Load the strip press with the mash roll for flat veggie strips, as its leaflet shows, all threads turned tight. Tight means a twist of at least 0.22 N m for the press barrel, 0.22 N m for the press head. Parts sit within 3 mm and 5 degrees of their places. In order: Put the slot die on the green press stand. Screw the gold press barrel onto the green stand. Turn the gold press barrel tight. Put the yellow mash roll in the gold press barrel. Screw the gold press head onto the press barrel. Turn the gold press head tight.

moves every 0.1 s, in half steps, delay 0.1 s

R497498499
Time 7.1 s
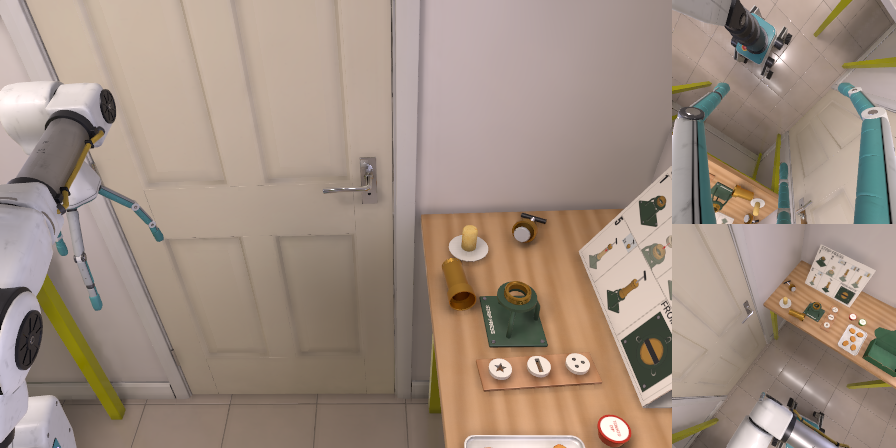C540 R391659423500600500484500599175t500404700i583548700m417548700e407598335

R497500499
Re502492499
Re503480498
R499500498e502470496
Re502462496
Re502456496
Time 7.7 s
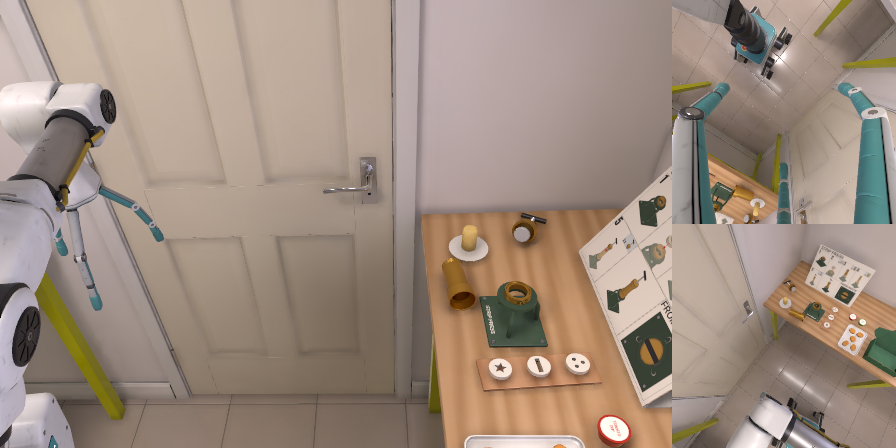C540 R391659423500600500484500599175t500404700i583548700m417548700e407596334

Re501454497
R497498499e502454499
Re502458499
Re502464499
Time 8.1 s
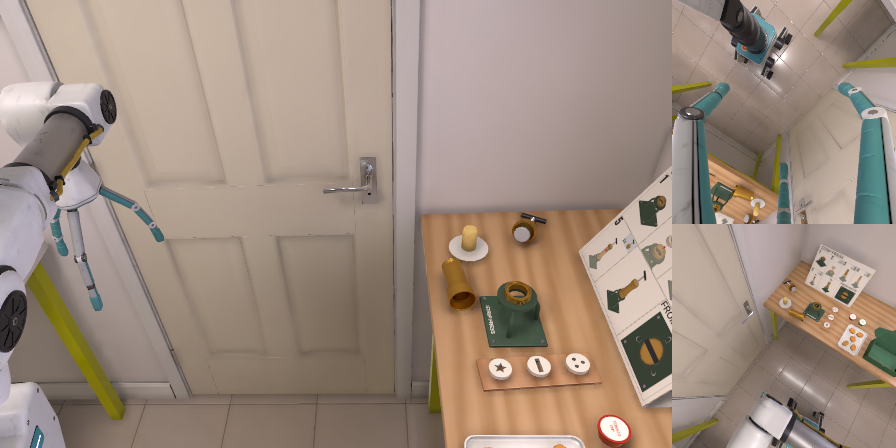C540 R391659422500600500485500599175t500404700i583548700m417548700e407589334

hold
hold
hold
hold
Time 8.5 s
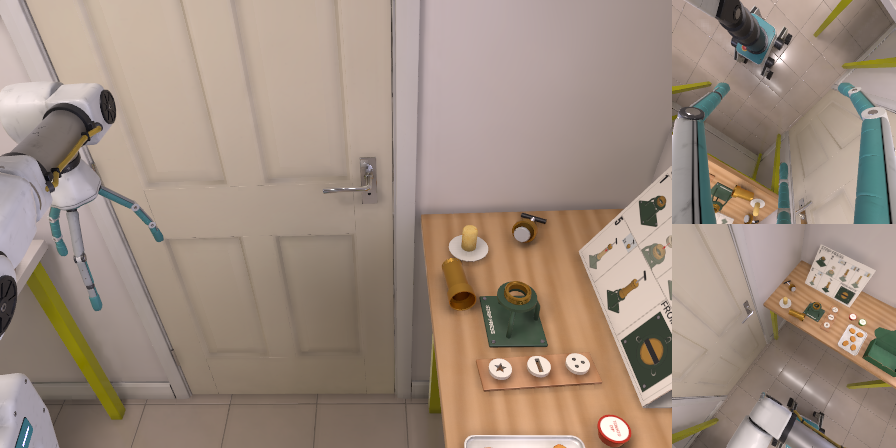C540 R391659423499600500484500599175t500404700i583548700m417548700e407585334

hold
hold
B502500501
B507501503
B514503507
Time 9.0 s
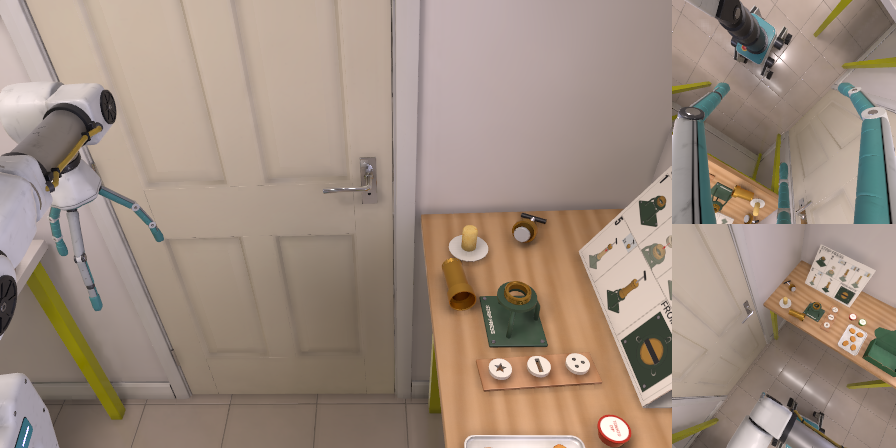C540 R391659423500600500484500599175t500404700i583548700m417548700e407584334

B521505510
B529506514
B536507517
B543509520
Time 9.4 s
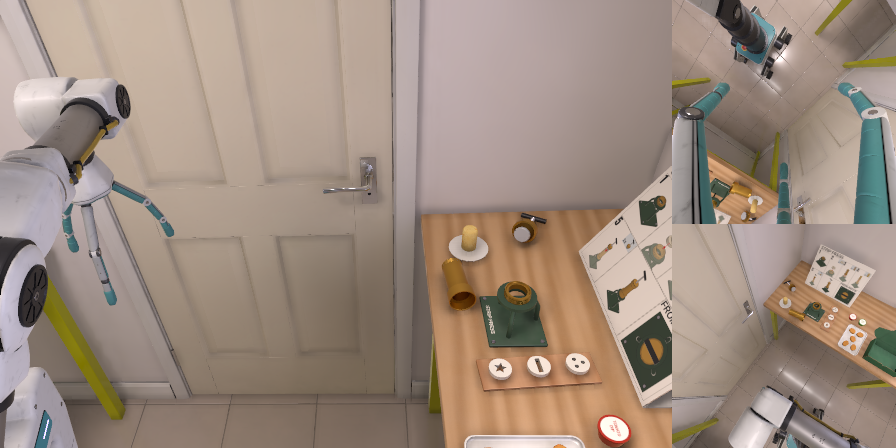C540 R395659425500600500482500598175t500404700i583548700m417548700e416584338

B548510523
B554511525
B558512528
B562514530
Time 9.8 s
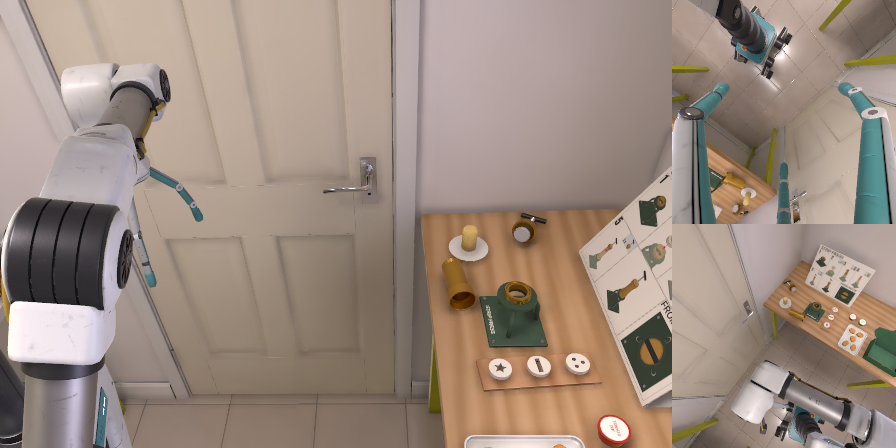C540 R410659435500600500475500597175t500404700i583548700m417548700e435585349

B565514531
B568515532
B570515533
B571516534
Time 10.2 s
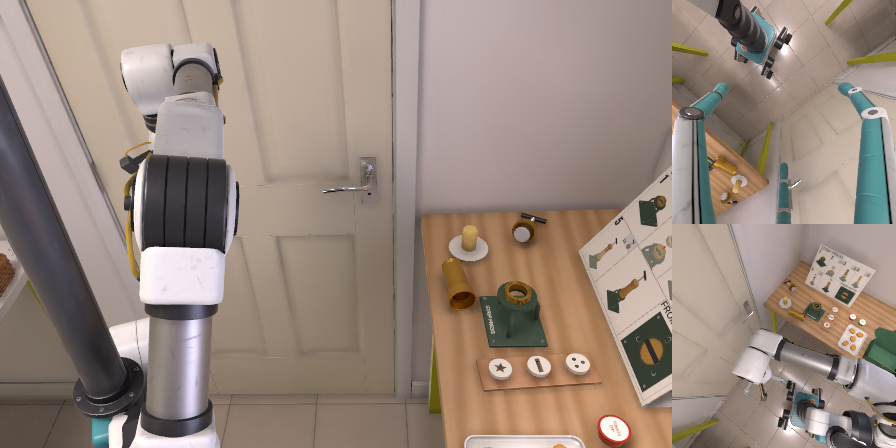C540 R426659449500600500466500594175t500404700i583548700m417548700e459585366

R497498502 B571516534
B570515534
B569515533
B567514532
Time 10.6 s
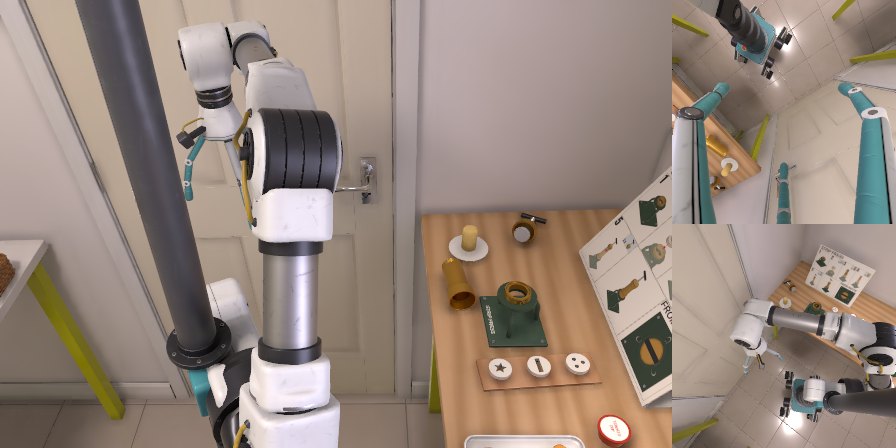C540 R444659466500600500457500590175t500404700i583548700m417548700e484584386

B564514530
B559513528
B555512526
B550510524
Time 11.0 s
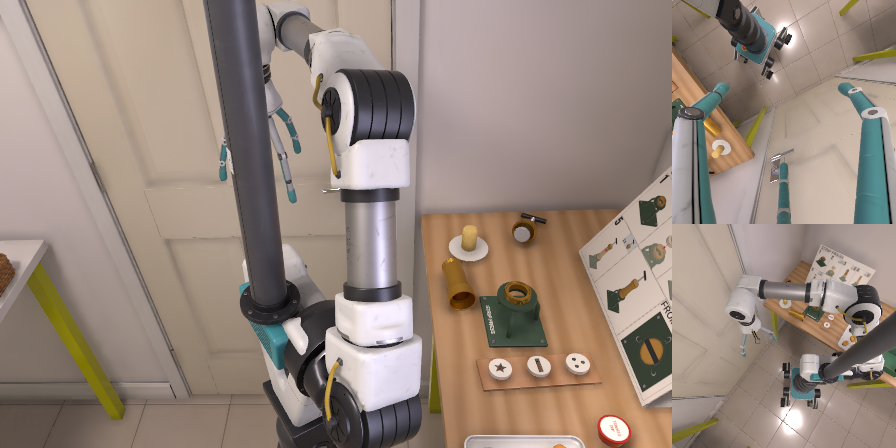C540 R458659483499600500449500586175t500404700i583548700m417548700e505584407

B544509521
B538508518
B531506515
B524505512
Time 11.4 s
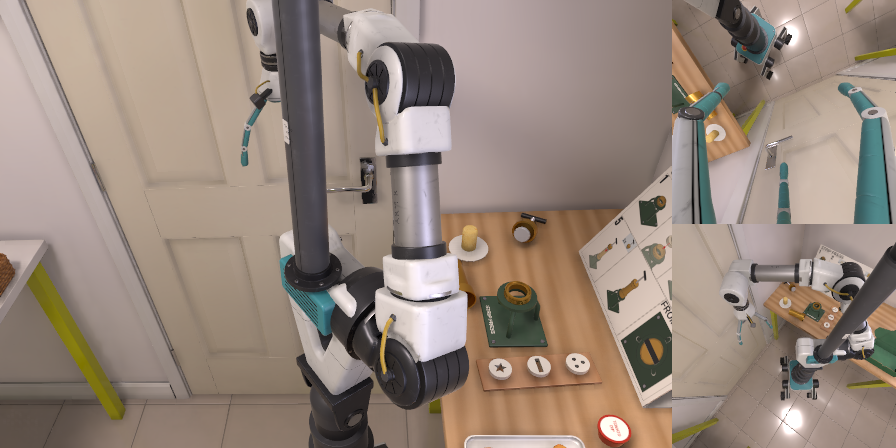C540 R466659496500600500443500582175t500404700i583548700m417548700e519584423

B517503508
B509502504
hold
hold
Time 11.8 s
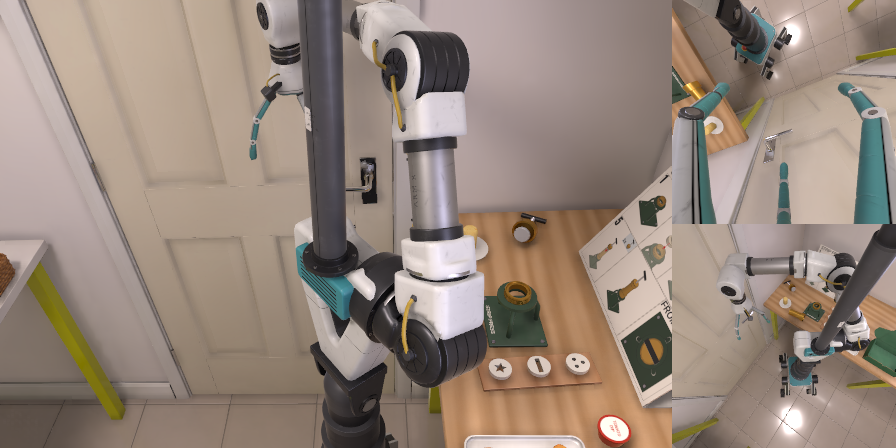C540 R469659502500600499441500581175t500404700i583548700m417548700e524584430

hold
hold
hold
hold
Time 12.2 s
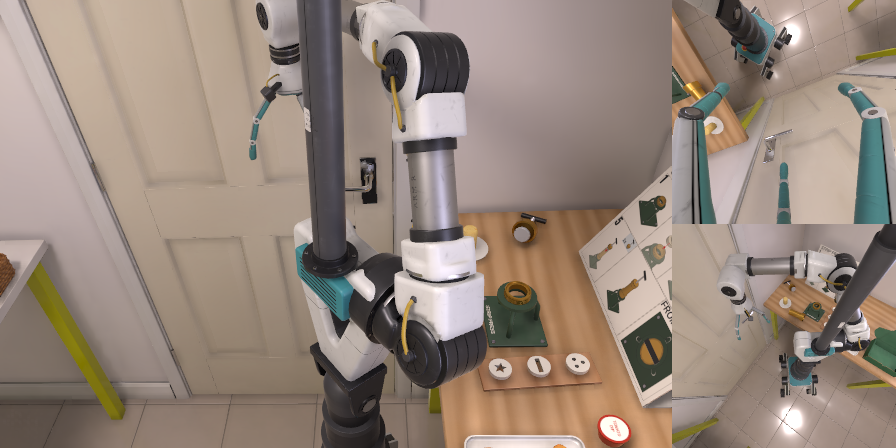C540 R469659501500600500441500581175t500404700i583548700m417548700e524584430

R515508486500494500500t500502500i498499500m502499500
R534518471500486500500t500508500i493496500m507496500
R562532453500476500500t500512500i490494500m510494500
R581540438500468500500t500511500i490495500m510495500
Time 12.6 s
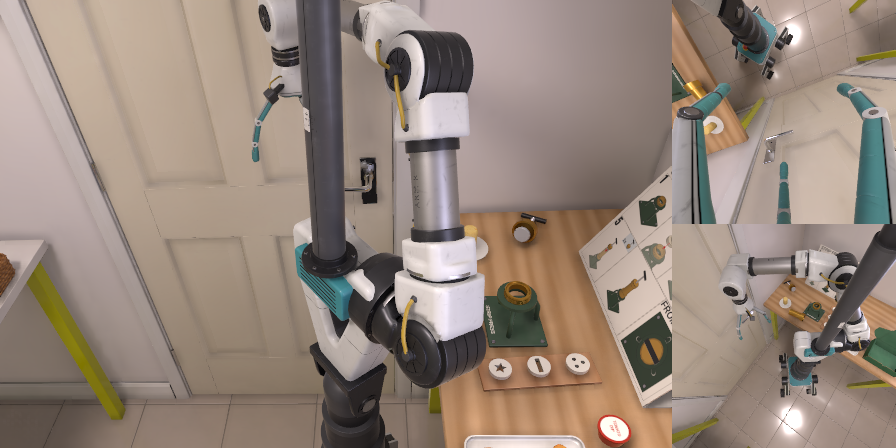C540 R470660501500600500440500580175t500405700i582547700m418547700e527584429

R594548428500462500500t500511500i491495500m509495500
R600552423500460500500t500511500i491495500m509495500
R602554422500460500500t500511500i491494500m509494500
R604554421500460500500t500511500i491494500m509494500
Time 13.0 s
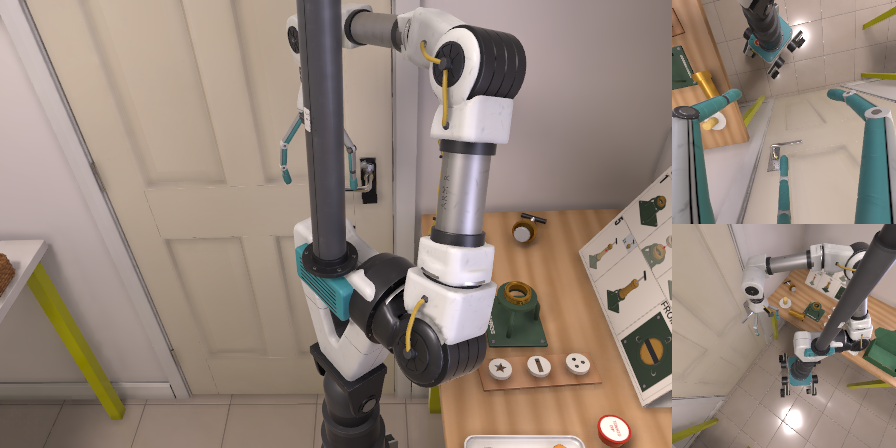C540 R483666492499600500427500569145t500421700i568540700m432540700e543582422

R604554421499460498500t500511500i491494500m509494500
R602556422499458498500t500511500i490495500m510495500
R602556422499458498500t500511500i490495500m510495500
R600556423499458498500t500511500i490495500m510495500
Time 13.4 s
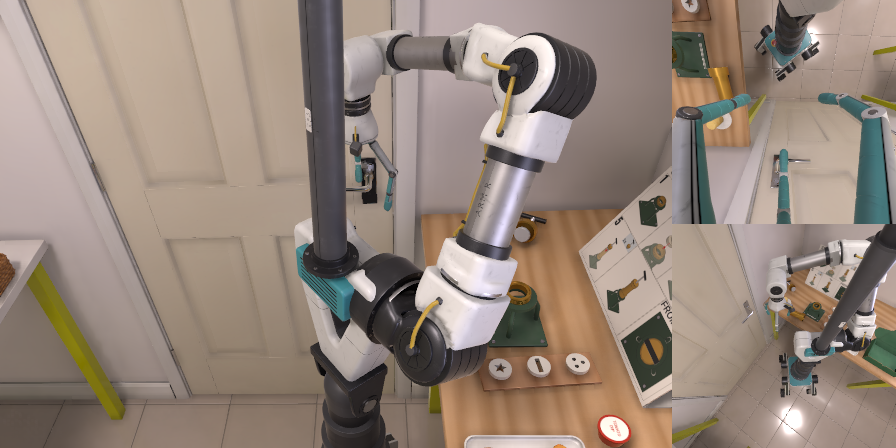C540 R502676478499600500412499548113t500438700i555531700m445531700e561583414

R600554423499460498500t500511500i490494500m510494500
R600554423499460498500t500512500i490494500m510494500
R600554423499460498500t500512500i490494500m510494500
R600556423499458498500t500511500i490494500m510494500
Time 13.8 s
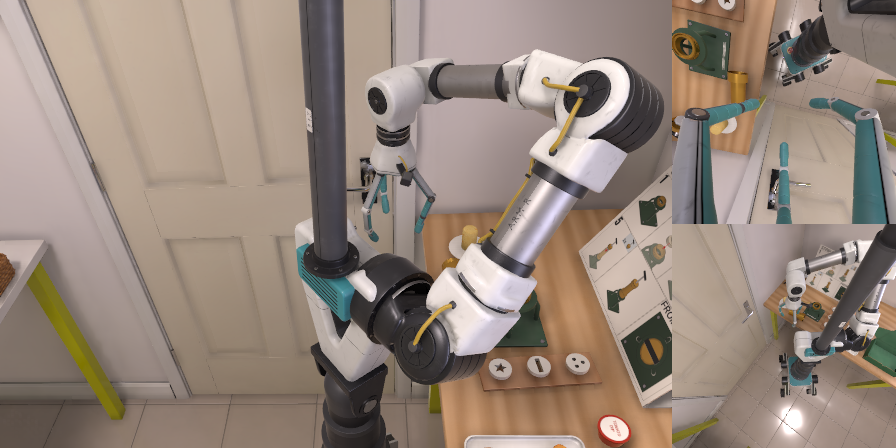C540 R516684467499600500405499530087t500451700i544525700m456525700e579589404

R600556423499458498500t500504499i495497499m505497499
R600556423499458498500t500514497i482490496m518490496
R600556423499460498500t500502500i497498500m503498500
R600554423499460498500t500510499i489494498m511494498
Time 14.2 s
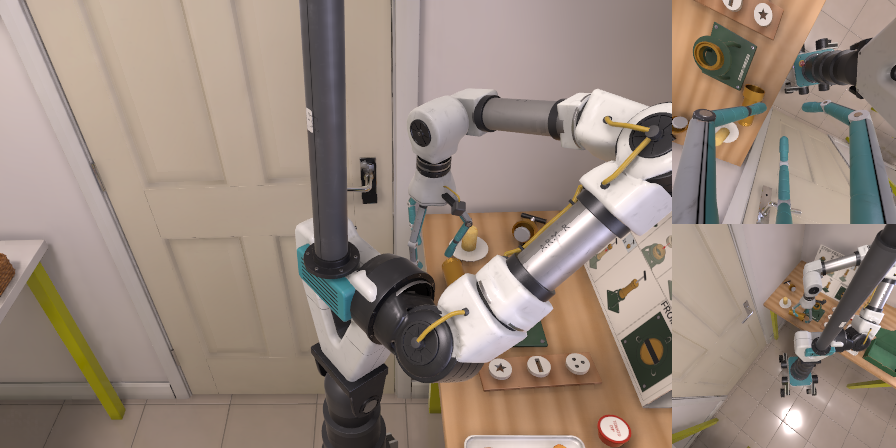C540 R535694453499600500400499505057t500465699i530517698m470517698e595599391

R602554425499460498500t500495502i506503502m494503502e568584385
R600554423499460498500t500496501i505503501e558590377
R599556424499458498500e547592370
R600556423499458498500e535598366
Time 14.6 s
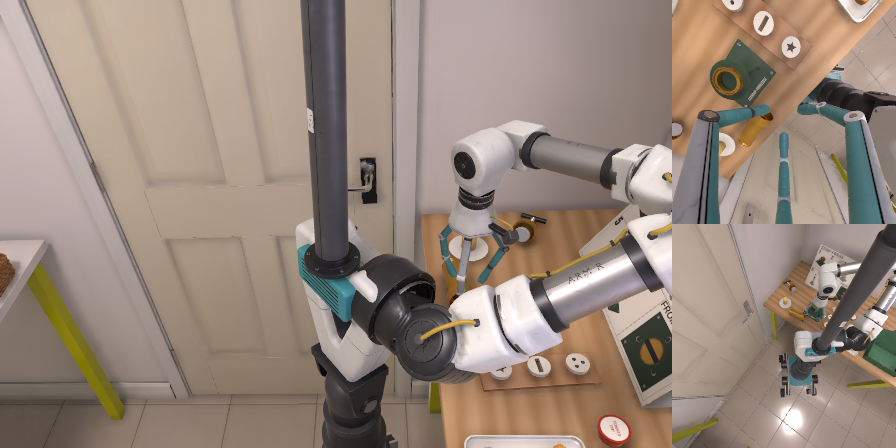C540 R551703441499600500402499482053t500467700i528516699m472516699e607612373

R602556425499458498500m499501500e522598360
R600554423499460498500
R597554425499460498500
R592550429501462497500
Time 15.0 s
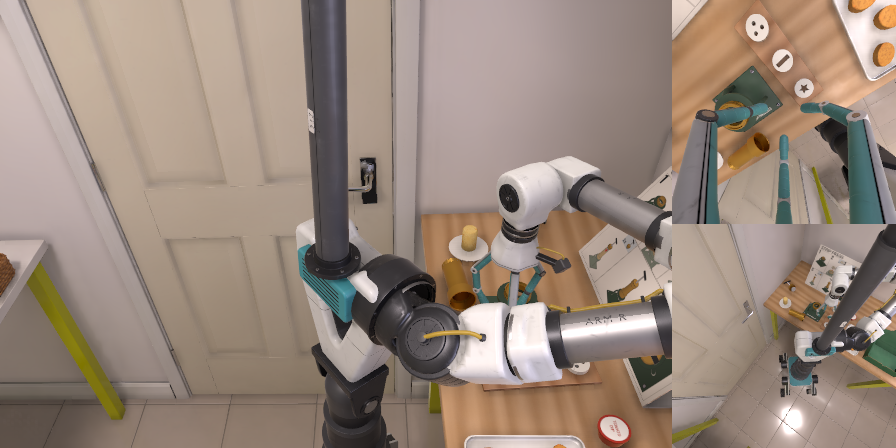C540 R568712428499600500408499460058t500465700i531518699m470518699e611628352

R578542440501468497500
R561532454500476496500
R536520472498484497500
hold
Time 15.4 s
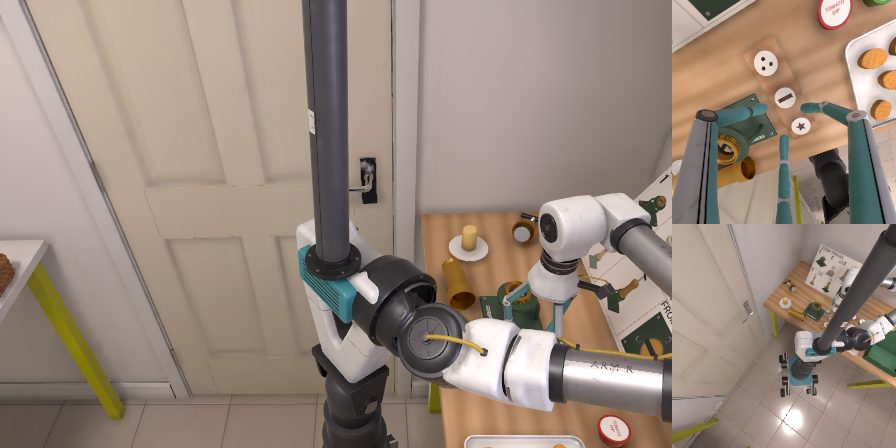C540 R582720418499600501417500444058t500465700i531518699m469518699e609642334

hold
hold
hold
hold
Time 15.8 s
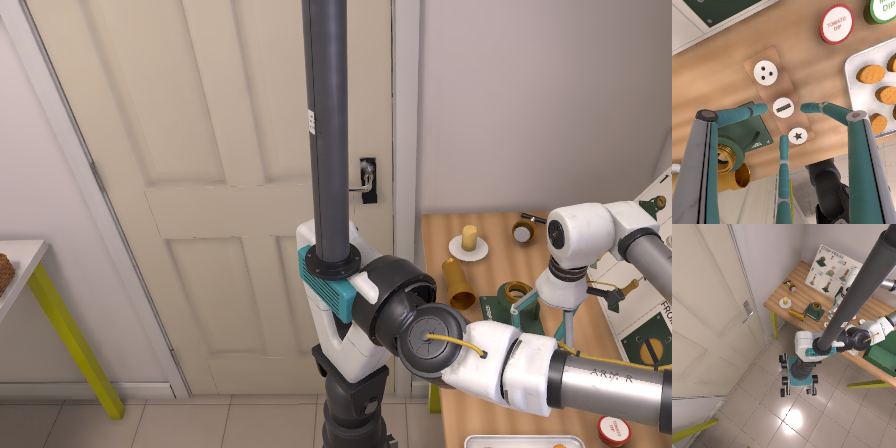C540 R584721416500600500419500441058t500465700i531518699m469518699e608643332

hold
hold
R494496502
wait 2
R497496502
hold
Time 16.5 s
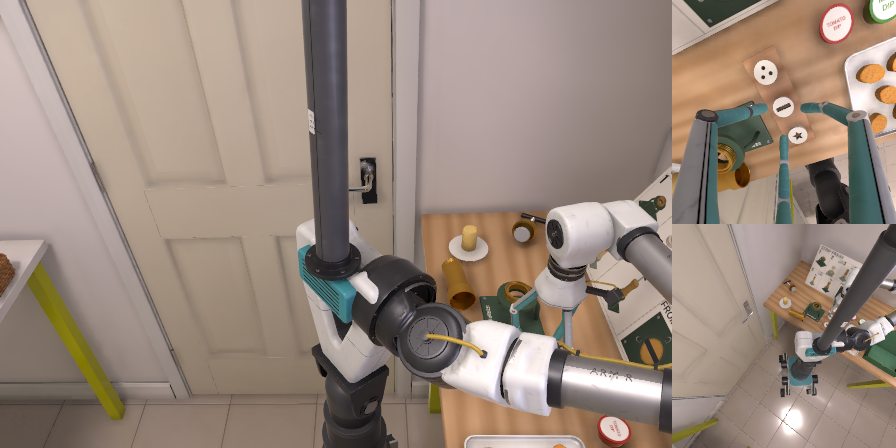C540 R584721416500600500419500441058t500465700i531518699m469518699e608643332

hold
R497516502
R497538502
R497564502e505520497
R497576502
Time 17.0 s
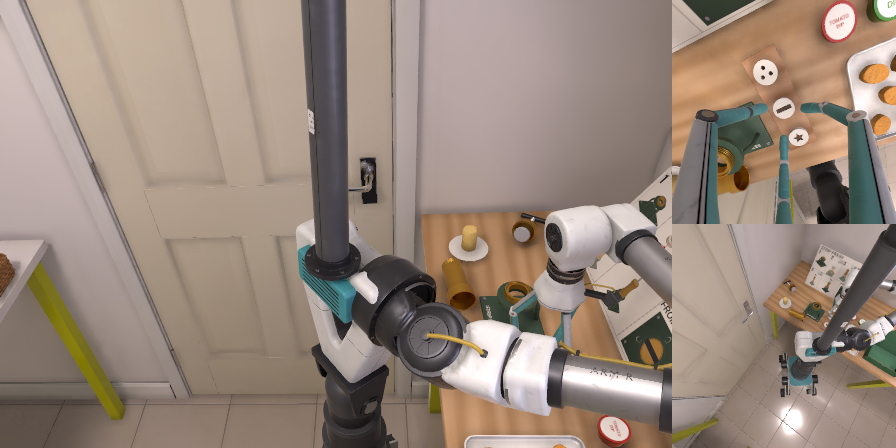C540 R584724417500600500419500441058t500465700i531518699m469518699e608644332

R496572500
R496558500
R496536500
R496518500
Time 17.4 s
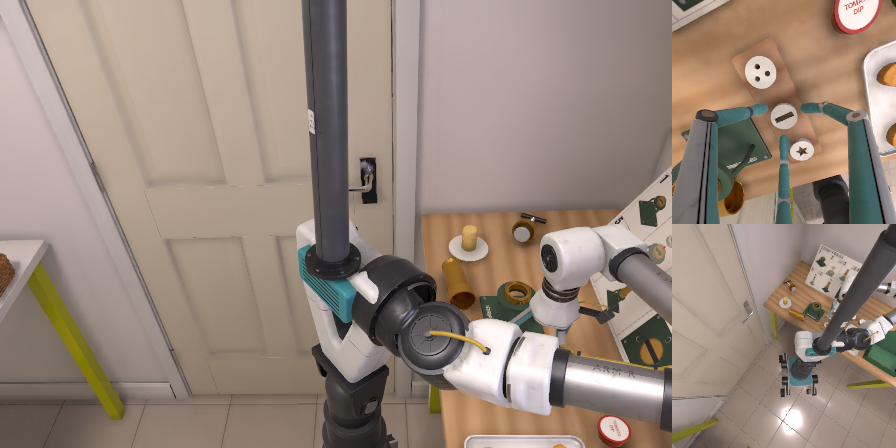C540 R584735417500600500419500441058t500465700i531518699m470518699e610647334

hold
Rt500503500i498499500m502499500
Rt500505500i496498500m504497500
Rt500505500
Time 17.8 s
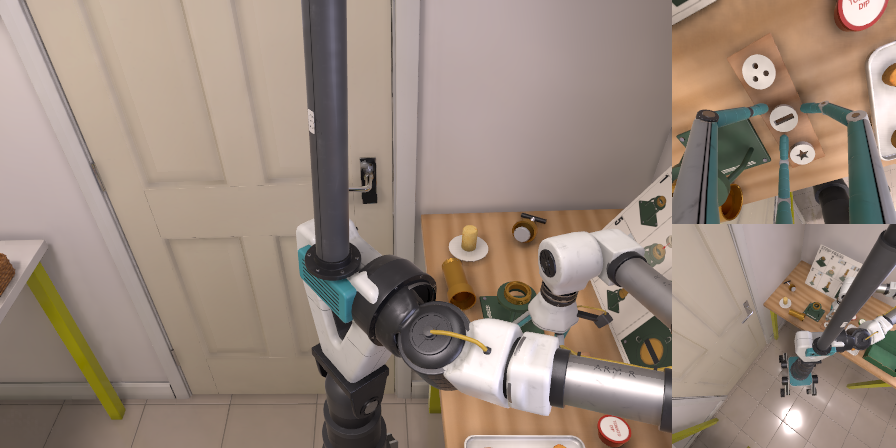C540 R584737417500600500419500441057t500466700i530518699m470518699e611648335

Rt500506500i496498500m504497500
Rt500506500i496497500m504498500
Rt500506500i496497500m505498500
Rt500506500i496498500m504498500
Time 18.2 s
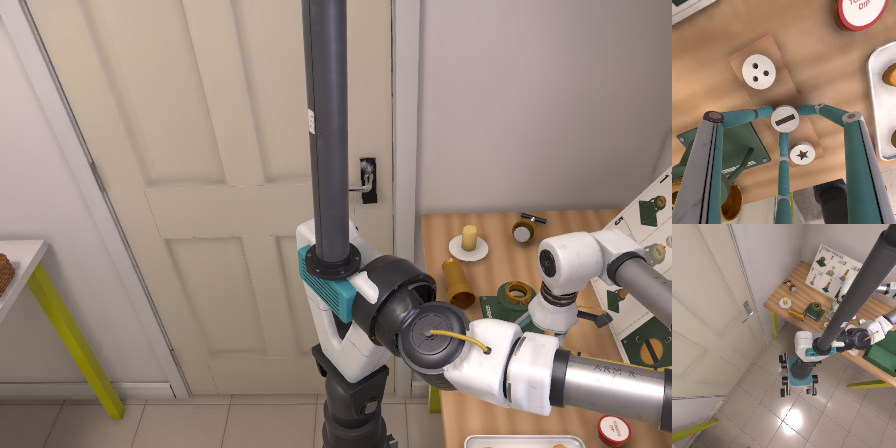C540 R584737417500600500419500441043t500474700i525514699m475514700e611648335

Rt500503499i496498499m504498499
Rt500509497i488493496m512493496
Rt500515495i480488493m520488493
Rt500517495i479487493m521487493
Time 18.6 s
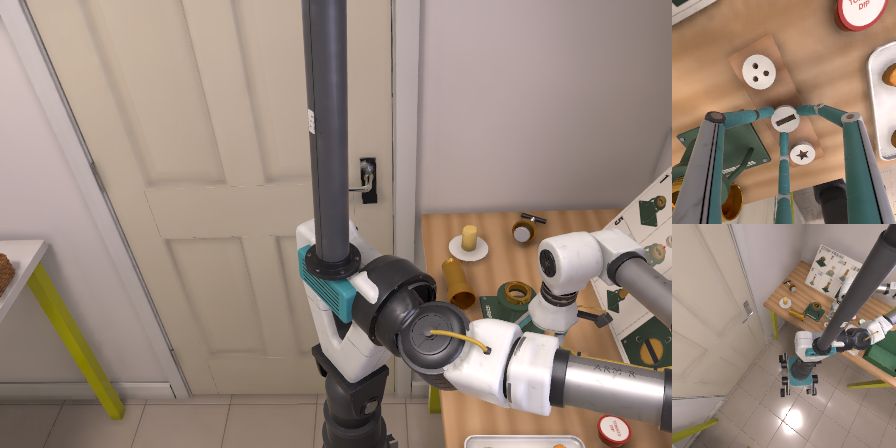C540 R584737417500600500419500441039t500477699i523514699m477513699e611648335

Rt500516495
hold
hold
R498474501i479487493
R498446501
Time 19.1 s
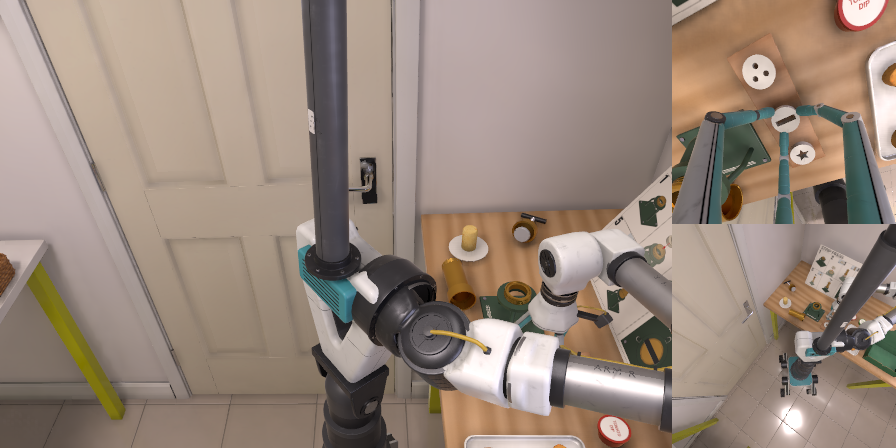C540 R584737417500600500419500441038t500477699i523514699m477513699e611648335

R498408501
R495382503e480464477
R492370522500502500500
R489374543
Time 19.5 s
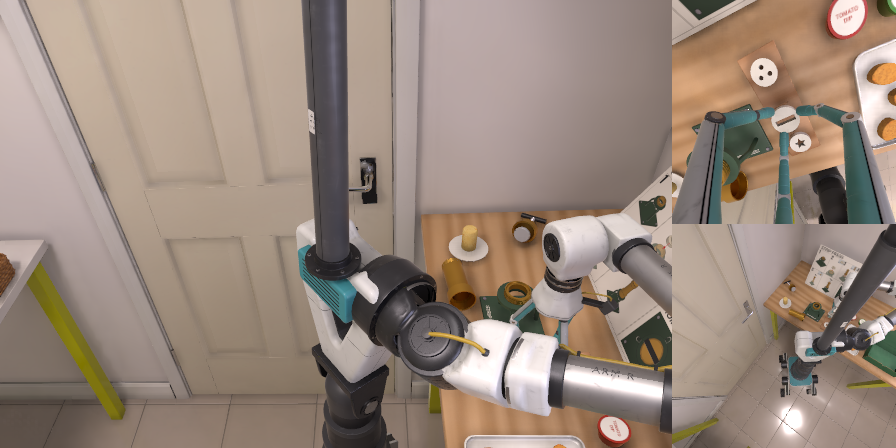C540 R584726417500600500419500441038t500477699i523514699m477513699e609644333

R483408580500504500500
R479446611498506501500e524432615
R476478632500508500500e525438639
R473496636500510500500e520448642
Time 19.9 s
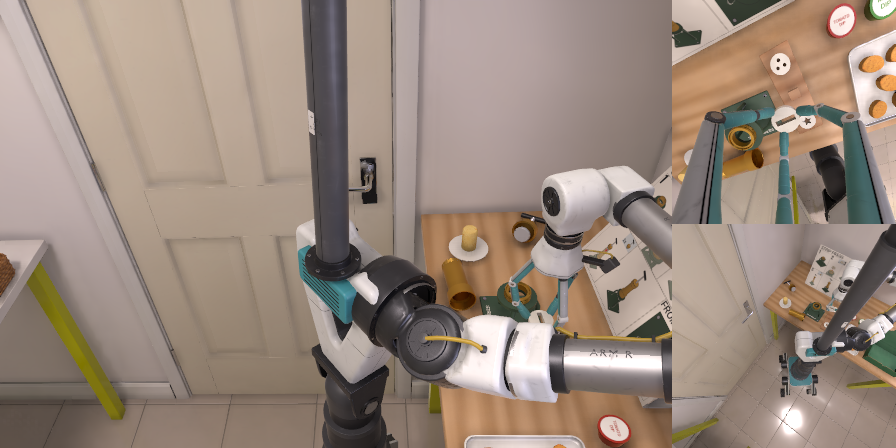C540 R582710427500600500418500443038t500477699i523514699m477513699e610633344

R476502618t500515496m521488493
R480504591503506501500
R486502556
R492500529
